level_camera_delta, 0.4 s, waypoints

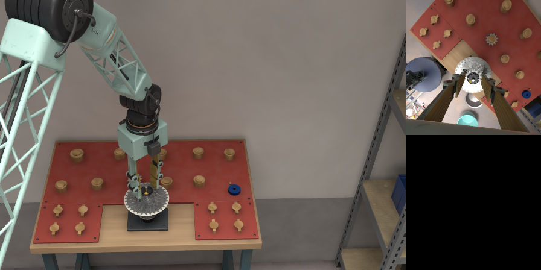R -141 1188 1137, 0 100 0, 75 0 66, 54. Base. Camera 1343, 2 65 76, 100 -3 0

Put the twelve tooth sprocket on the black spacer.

R500491501500500500516
